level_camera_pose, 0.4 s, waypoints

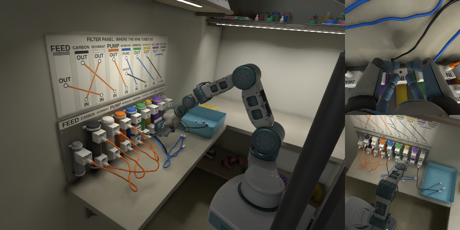R -24 537 1001, -55 80 24, -83 -47 -31, 28, tips 0 -23 157, 24 0 157, 0 24 157, -25 0 158. Base. Camera 1472, 3 40 92, 100 -8 0
R494634500445580524417453469028t500500500i500500500m500500500r500500500 B500500500

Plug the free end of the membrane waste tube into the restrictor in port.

R500637496438577512422437503029t500499500i501500500
